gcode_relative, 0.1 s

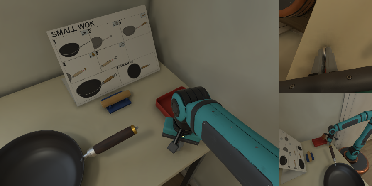R 501 -57 29, 1 0 -100, 62 78 0, 5. Camera 247 205 657, 61 -28 -74, -39 -92 3

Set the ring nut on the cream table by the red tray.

G91 G1 X-0.2 Y0.2 Z0.8 A-0.1 B0.1 C0.0 S45.5
